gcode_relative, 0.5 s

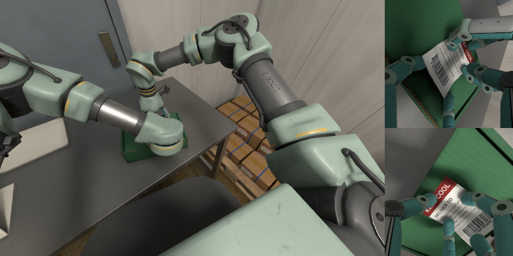R 545 -68 94, 1 1 -100, -100 1 -1, 42, tips 0 -29 146, 25 14 147, -26 15 147. L 476 -71 105, 72 -3 -70, 70 2 72, 65, tips 0 38 146, 42 -19 147, -33 -19 147. Base. Camera 94 -33 527, 61 -28 -74, -42 -91 0

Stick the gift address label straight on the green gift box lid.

T1 G91 G1 X0.3 Y0.2 Z-0.2 A0.0 B0.0 C0.0 S50.8
T1 M100 (thumb) 0.0 -1.8 -0.2
T1 M100 (index) 1.8 2.0 -0.1
T2 G91 G1 X-28.8 Y0.1 Z8.9 A1.9 B5.2 C0.1 S59.1
T2 M100 (index) -7.9 -0.2 -0.3
